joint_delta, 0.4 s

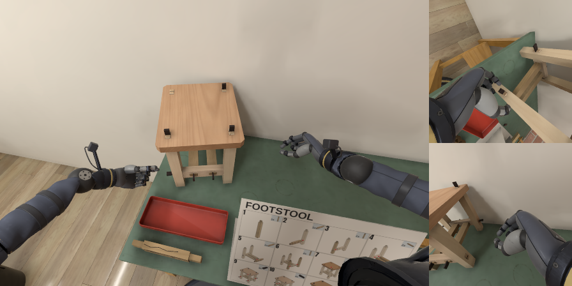R joints -21 70 -9 115 16 -15 104, 483 -323 210, 38 65 -66, 90 -44 9, 0, tips 16 35 122, 16 56 123, 6 43 73, -10 40 65, -21 39 58. L joints 36 43 -63 77 111 -36 72, 548 120 122, 3 -100 -8, -46 -9 88, 36, tips 15 -12 124, 15 -82 125, 6 -43 74, -10 -40 66, -22 -39 59. Torso joints 780. Base. Head -11 51. Camera 125 -15 746, 62 -13 -77, -20 -98 0

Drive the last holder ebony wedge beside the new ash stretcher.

R201488794517432473495510t499493502i499508502m500500502r500500501l500500501 L489517518539493545348499t500500500i500500500m500500500r500500500l500500500 B500500500 E500500
